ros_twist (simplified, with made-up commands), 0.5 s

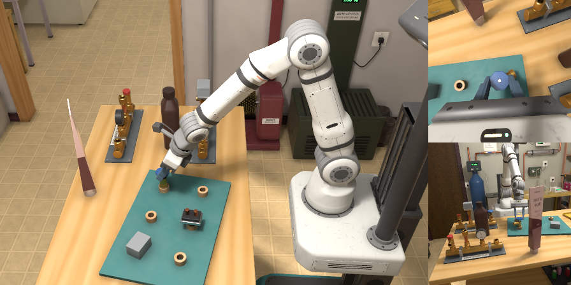R 579 3 94, 46 -10 -88, -21 -98 0, 40. Base. Camera 371 989 1035, 4 -77 -64, -100 -6 0

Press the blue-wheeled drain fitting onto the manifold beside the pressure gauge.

twist: {linear: {x: 0.010, y: -0.008, z: 0.064}, angular: {x: 0.00, y: 0.00, z: 0.07}}
gripper: {position: 0.030}
cmd_vel: {linear: {x: 0.000, y: 0.000}, angular: {z: 0.000}}
